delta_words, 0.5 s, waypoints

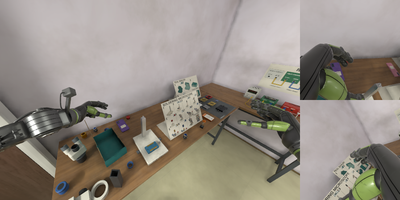R 372 239 292, -55 19 81, 75 -32 58, 96, tips 15 -12 123, 21 106 124, 4 106 125, -13 107 122, -28 104 102. L -212 308 385, 69 57 44, 54 0 -84, 68, tips 15 -5 125, 24 -88 126, 6 -88 125, -10 -40 65, -21 -39 59. Base. Head 6 32. Camera 694, 0 54 84, 100 0 0

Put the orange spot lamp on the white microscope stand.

R right 1 near 1 tipaway 0 L right 1 up 1 near 1 tipaway 0t500500500i500499500m500499500r500500500l501500499 B514456643
